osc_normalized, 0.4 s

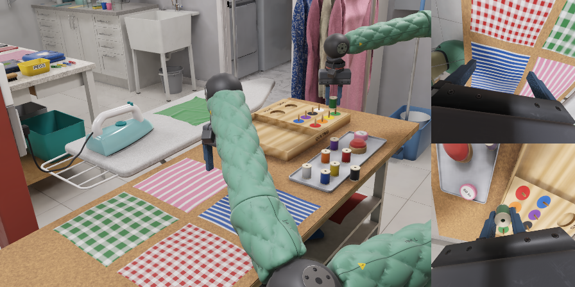R 686 -266 133, 0 0 -100, 87 50 0, 29. L 639 451 182, 0 -1 -100, 100 -5 0, 110. Base. Camera 52 1203 706, 58 -70 -42, -79 -62 -5

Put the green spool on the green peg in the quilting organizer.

[0.125, -0.449, 0.007, 0.000, 0.000, 0.000, 0.59, -0.001, 0.002, 0.000, 0.000, 0.000, 0.000, -1.00, 0.000, 0.000, 0.000]
